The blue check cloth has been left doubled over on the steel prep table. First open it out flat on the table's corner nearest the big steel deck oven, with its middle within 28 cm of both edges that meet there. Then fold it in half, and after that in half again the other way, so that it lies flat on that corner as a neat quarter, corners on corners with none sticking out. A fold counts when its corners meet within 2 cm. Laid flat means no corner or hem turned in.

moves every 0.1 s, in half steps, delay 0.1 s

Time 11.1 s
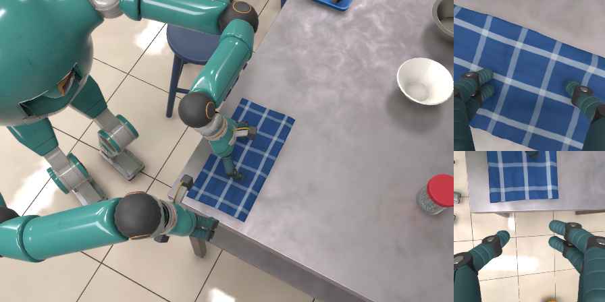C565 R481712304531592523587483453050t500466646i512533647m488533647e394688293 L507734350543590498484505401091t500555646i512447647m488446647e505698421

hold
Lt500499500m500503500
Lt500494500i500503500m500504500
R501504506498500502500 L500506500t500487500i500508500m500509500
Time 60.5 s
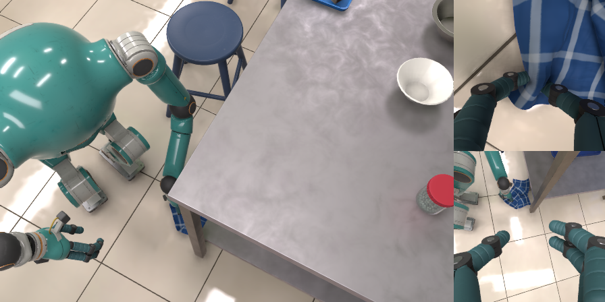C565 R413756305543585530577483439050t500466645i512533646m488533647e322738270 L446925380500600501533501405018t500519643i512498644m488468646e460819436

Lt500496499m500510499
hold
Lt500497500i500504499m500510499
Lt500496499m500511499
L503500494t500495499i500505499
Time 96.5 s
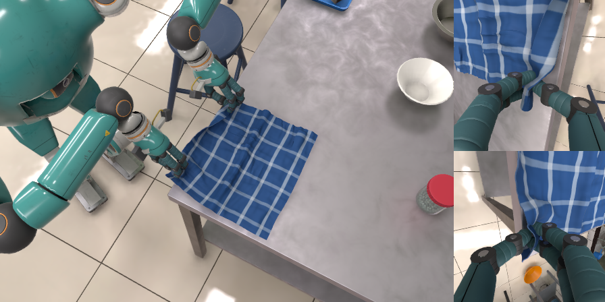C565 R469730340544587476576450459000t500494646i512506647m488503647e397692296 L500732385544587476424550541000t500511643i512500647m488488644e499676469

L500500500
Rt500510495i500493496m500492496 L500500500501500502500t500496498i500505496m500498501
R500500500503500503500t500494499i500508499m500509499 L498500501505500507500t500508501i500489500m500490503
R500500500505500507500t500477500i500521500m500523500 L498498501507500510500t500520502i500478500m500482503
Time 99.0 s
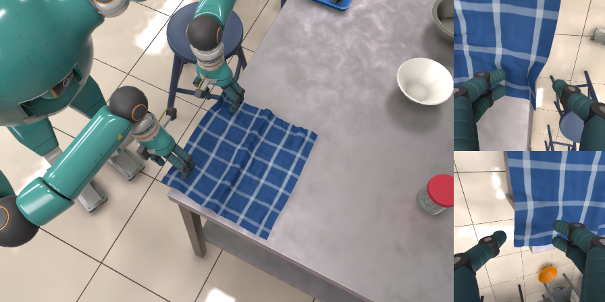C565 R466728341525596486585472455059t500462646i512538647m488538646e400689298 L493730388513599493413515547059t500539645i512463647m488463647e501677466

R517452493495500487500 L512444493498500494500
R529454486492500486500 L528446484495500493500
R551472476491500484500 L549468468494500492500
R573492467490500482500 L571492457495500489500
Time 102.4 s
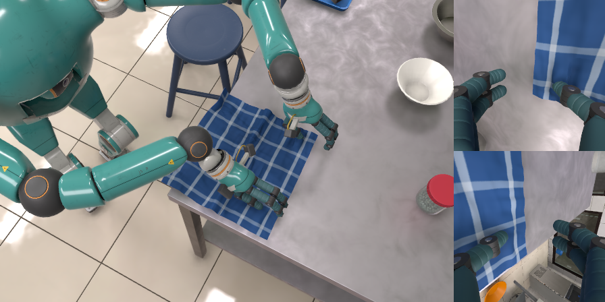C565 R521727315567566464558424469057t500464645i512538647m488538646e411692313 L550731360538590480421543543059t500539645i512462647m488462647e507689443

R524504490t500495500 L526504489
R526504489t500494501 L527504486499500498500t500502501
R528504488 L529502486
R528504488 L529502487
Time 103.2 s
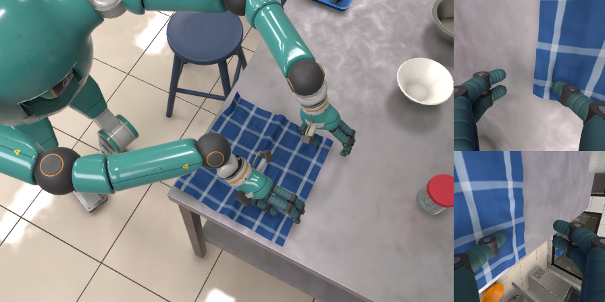C565 R530727311566566464558425469059t500462645i512538647m488538646e417691324 L560731356538590479421544543059t500539646i512462647m488462647e507691435

Rt500494501 Lt500502500
hold
L502502499500500500500
L500484500501500502500
L493464505502500504500
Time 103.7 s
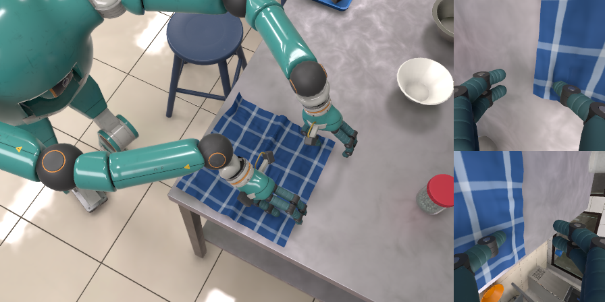C565 R531727311566566464558425469059t500461645i512538647m488538646e418691325 L561731355538590479421543543059t500539646i512462647m488462647e507691434

L468456518504500509500t500499500
L442462533507500512500
L424476541508500514500
Rt500494501 L416492547509500516500
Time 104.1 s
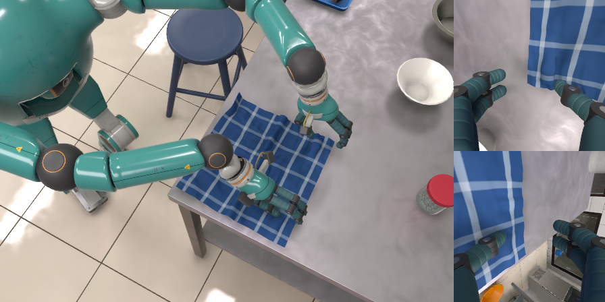C565 R531727311566566464558425469059t500461645i512538647m488538646e418691325 L554723359533593482418538544060t500540646i512462647m488462647e507687437

L413500550510500518500
Rt500493501 L412500548508500518500
L412502548508500518500
L412502548510500518500
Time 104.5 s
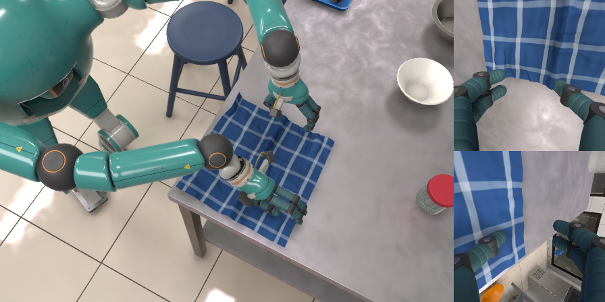C565 R531727311566566464558425469059t500461646i512538647m488538646e418691325 L534722370522597488415525546060t500539646i512462647m488462647e506684448

Rt500493500 L410500549510500518500
L412500548509500516500
L414502547509500516500e487478540
L417500546507500517500e485474537
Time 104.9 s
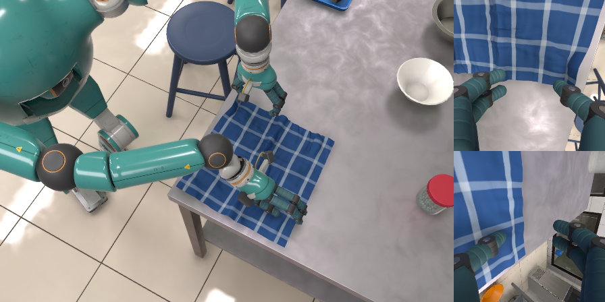C565 R531727311567566464558425469060t500461646i512538647m488538646e418691325 L515722381511599494413513547060t500539646i512462647m488462647e504681457

L432500535506500515500
L450500526505498511500
L469500515503498507500
L484500509502500506500
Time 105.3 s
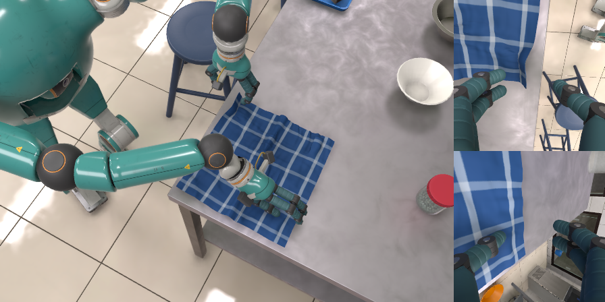C565 R531727311567566464558425469060t500461645i512538647m488538646e418691325 L500721389502600499412503547060t500539646i512462647m488462647e501676464

L495502504
L498502501
hold
hold
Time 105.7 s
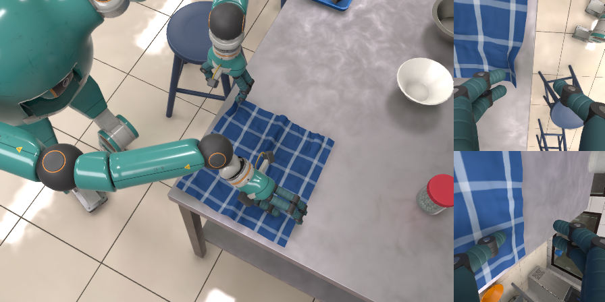C565 R531727311567566464558425469060t500461645i512538647m488538646e418691325 L497722391500600500412500547060t500539646i512462647m488462647e501676464

L502500499
hold
L502500499
L504500498
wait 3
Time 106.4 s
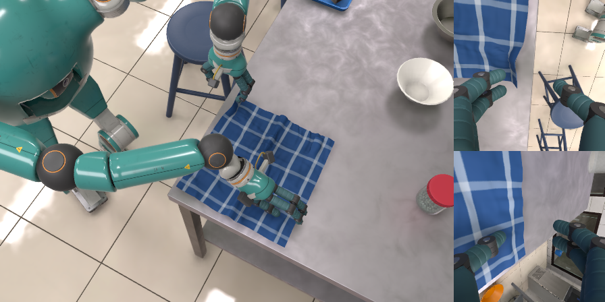C565 R531727311567566464558425469060t500461645i512538647m488538646e418691325 L498721390500600500412500547060t500539646i512462647m488462647e501676464

L493518499
L485536500
L483540501
L484534503
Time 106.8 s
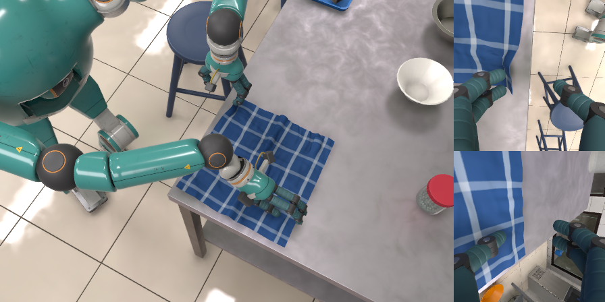C565 R531727311567566464558425469060t500461645i512538647m488538646e418691325 L495726391500600500412500547060t500539646i512462647m488462647e501677464

L484528504
L487522505
L492518506
L493516503
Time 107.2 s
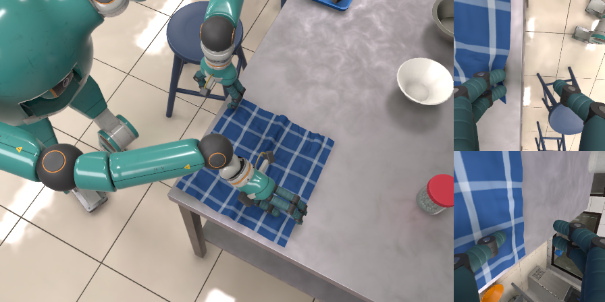C565 R531727311567566464558425469060t500461645i512538647m488538646e418691325 L492732392500600500412500547060t500539646i512462647m488462647e501678466

L494516502
L496514502
L498508501
hold
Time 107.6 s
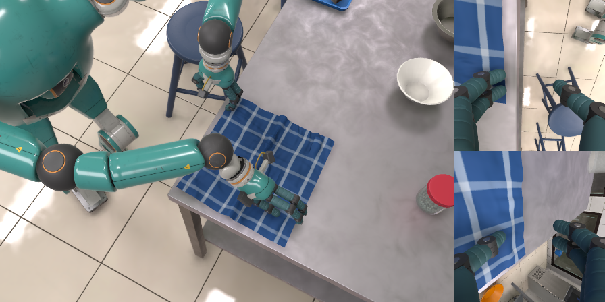C565 R531727311567566464558425469060t500461645i512538647m488538646e418691325 L491735392500600500412500547060t500539646i512462647m488462647e501678467

hold
Rt500494500 L502502499
L502500499
L500492500m500499500
L500482500
L504476498
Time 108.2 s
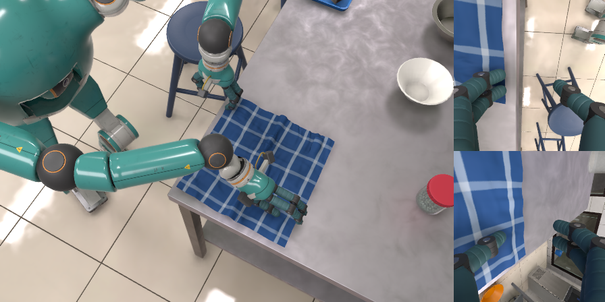C565 R531727311567566464558425469059t500461645i512538647m488538646e418691325 L491733392500600500412500547060t500539646i512462647m488462646e501678466

Rt500494501 L507474497
L516470491
L526466485
L528468484
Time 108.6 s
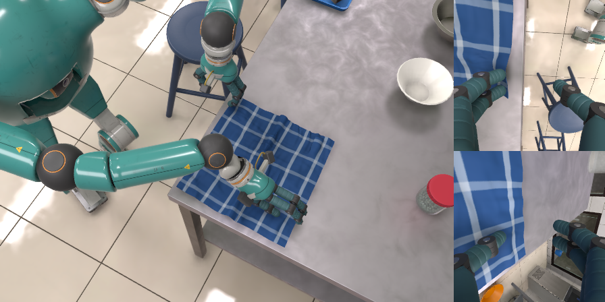C565 R531727311567566464558425469059t500461645i512538647m488538646e418691325 L494727391500600500412500547060t500539646i512462647m488462646e501677465

L523476488
L513488495
L504496498
hold
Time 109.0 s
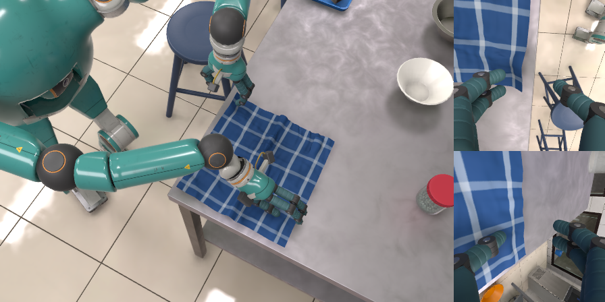C565 R531727311566566464558425469059t500461645i512538647m488538646e418691325 L497723389500600500412500547060t500539646i512462647m488462646e502678462

hold
R500494500 L515498489t500496500i500504500m500504500
R498480501501500502500 L534492479t500495500i500505500m500505500
R494464501502500504500 L553488467t500495500i500505500m500505500e511510465
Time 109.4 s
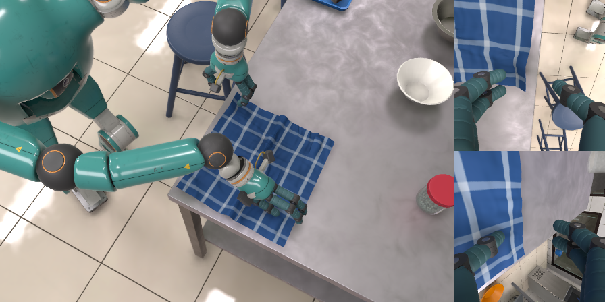C565 R531726311566566465558425469063t500458646i512538647m488538646e418691325 L500722387500600500412500547057t500538646i512464647m488463647e502678461

R486456504505500507500t500503500 L562486461t500495500i500505500m500505500e513510453
R476468506515498511500t500505500 L549490468i500502500m500502500
R467484510524496516500 L533498480t500493498i500505499m500505499
R459496511528494519500 L525502483t500497500i500502500m500502500
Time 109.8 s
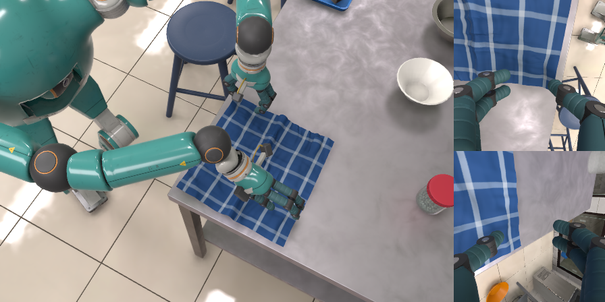C565 R527719312562573471563432463061t500459646i512538647m488538646e417686323 L511720380499600500412499547047t500532646i512468647m488468647e505681453

R456500514528494519500 L525504483t500501500i500501500
R455502511529494518500 L525504483t500502501
R457500512529494516500 L523502484499500498500
R457500512529494516500 L523502484
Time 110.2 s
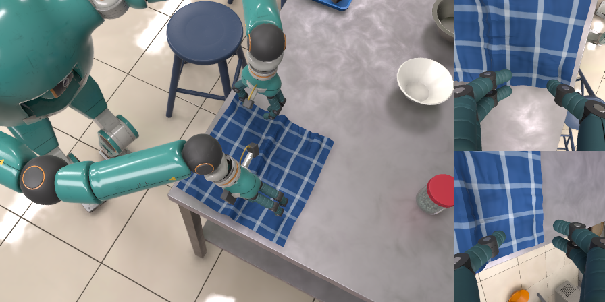C565 R517719316553585491573450454060t500461646i512538647m488538646e414685317 L516721376500600500412500547044t500531646i512470646m488470646e506682448

R455502511529494518500e489496479 L526502485
R455504512528494519500 L525504483
R457502512528494519500 L523504484
R457502512528494519500 L522504486
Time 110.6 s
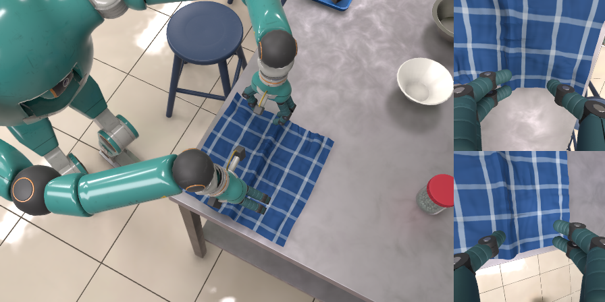C565 R506720320540591514581473448060t500461646i512538647m488538646e410686311 L522721372500600500412500547044t500531646i512470646m488470647e507684443

R460500508526494515500 L522502486
R470502506521496513500 L517502489
R479504507515498509500 L512500493e499492494
R488502507509498505500 L509500496e499486498
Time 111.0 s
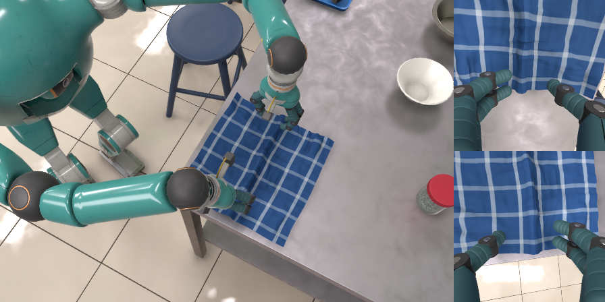C565 R499720322530590530585489448060t500461646i512538647m488538646e409687309 L526722370500600500412500547044t500531646i512470646m488470647e507684439

R493500503 L505500496e499486498
R497500499501500502500 Le500498500
R499500498501500502500
hold
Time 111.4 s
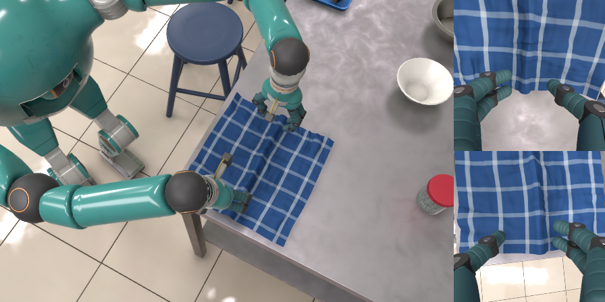C565 R498720322529590532585491448060t500461646i512538647m488538646e409688309 L527722369500600500412500547044t500531646i512470646m488470647e507682439

R501496502
hold
hold
L500502500
L498502501
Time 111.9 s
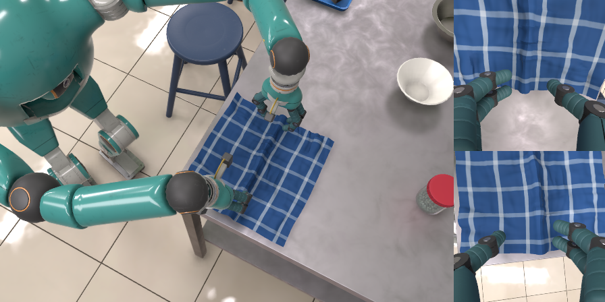C565 R498720322529590532585491448060t500461646i512538647m488538646e409688309 L527722369500600500412500547044t500531646i512470646m488470647e507682439

hold
hold
hold
R506514499t500505499i500495499m500495500 L502512499t500501500i500498500m500499500
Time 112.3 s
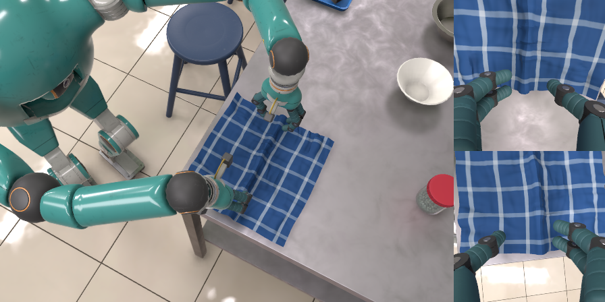C565 R498720322529590532585491448060t500461646i512538647m488538646e409688309 L527722369500600500412500547044t500531646i512470646m488470647e507682439

R514526498 L506526499
R519536498t500505500i500495500m500495500 L508536499
R519536498t500502500i500499500m500499500 L507536497
R514532498t500506499i500496500m500496500 L504532498
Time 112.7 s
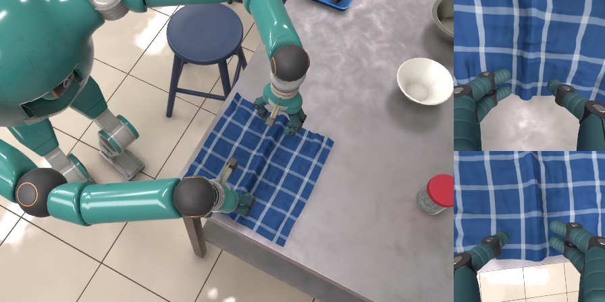C565 R501726322529590532585491448051t500466645i512533646m488533646e411689312 L528728369500600500412500547046t500532646i512469646m488469646e507684440

R510524498t500502500i500499500m500498500 L502524499
R504518500t500506499i500495499m500495499 L500520500
R500516500t500499500i500500501m500500501 L500518500
R500516500m500501500 L502516499
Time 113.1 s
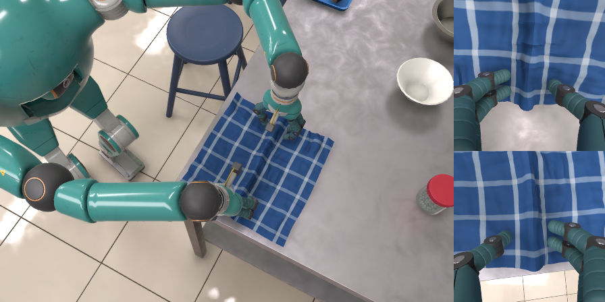C565 R502731322529590532585491448043t500470645i512530646m488530646e413691315 L528733369500600500412500547046t500532646i512468646m488469646e507687440

R500516500t500497501i500501501 L500514500
L500510500
R500502500
Lt500501500
hold
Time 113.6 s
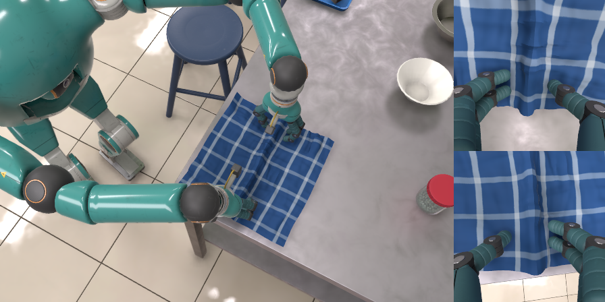C565 R502733322529590532585491448046t500468645i512531647m488532646e413692315 L528735369500600500412500547046t500532646i512468646m488469646e507687440

Rt500494500i500504499m500504500 Lt500505500i500496500m500496500
R502504499t500490500i500507499m500507500 L500504500t500510500i500493500m500491500
Rt500488500i500507500 Lt500510500m500490500
R501504502501500502500t500489500 Lt500509500m500491500
L500504500
